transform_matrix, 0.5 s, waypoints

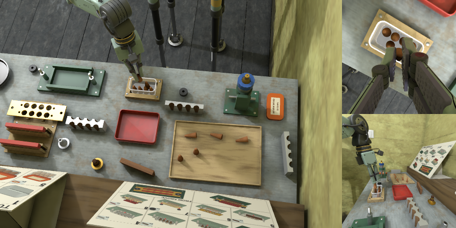R 595 -50 109, 23 15 -96, 55 -83 0, 7. Camera 1135 264 1130, -37 -15 -92, -21 97 -8
matrix: 0.803 0.550 0.229 0.595 0.530 -0.835 0.150 -0.050 0.274 0.001 -0.962 0.109; gripper: 0.007

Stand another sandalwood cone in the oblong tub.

matrix: 0.804 0.551 0.224 0.595 0.531 -0.835 0.146 -0.051 0.267 0.001 -0.964 0.089
